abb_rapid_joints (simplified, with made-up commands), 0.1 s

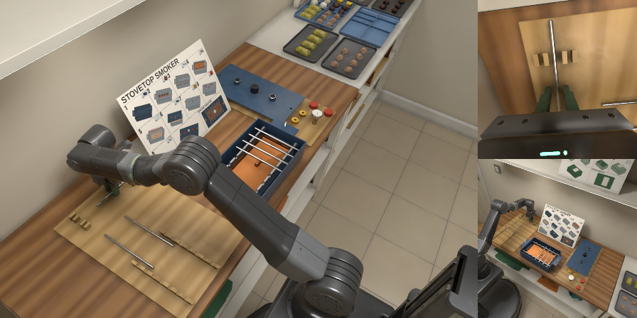R joints -8 66 40 0 74 99, 770 37 23, 0 0 -100, -100 1 0, 24. Torso joints 396. Base. Camera 95 477 1036, 31 -58 -75, -84 -54 7
MoveAbsJ [-8.3,66.1,40.0,-0.2,73.6,99.1], v10, fine, tool0;
g_MoveTo 23.9;
Set_torso [395.7];
Set_base [0.0,0.0,0.0];

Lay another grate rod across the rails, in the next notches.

MoveAbsJ [-8.3,66.2,40.2,-0.1,73.4,99.1], v30, fine, tool0;
Set_base [0.1,0.1,0.0];
